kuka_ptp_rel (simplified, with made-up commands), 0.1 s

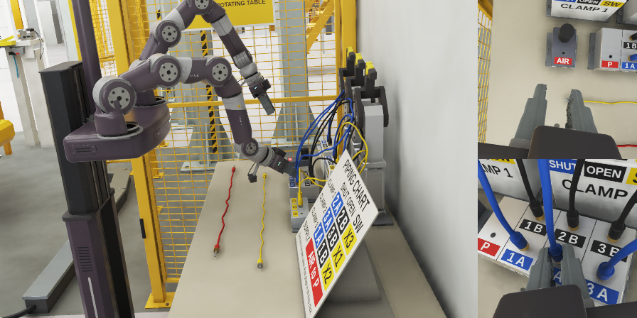R joints -30 72 14 83 0 -41 0, 559 100 82, 69 39 -61, 50 -87 0, 13. L joints 28 34 7 111 -117 -16 87, 486 355 252, 41 -6 -91, -11 -99 2, 25. Torso joints 878. Base. Camera 521 -1586 702, -8 95 -31, 99 6 -8

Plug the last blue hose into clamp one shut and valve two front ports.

R: PTP_REL {A1 0.01, A2 0.51, A3 -0.10, A4 -0.55, A5 -0.01, A6 0.14, A7 0.00}
R: GRIP(0.2)
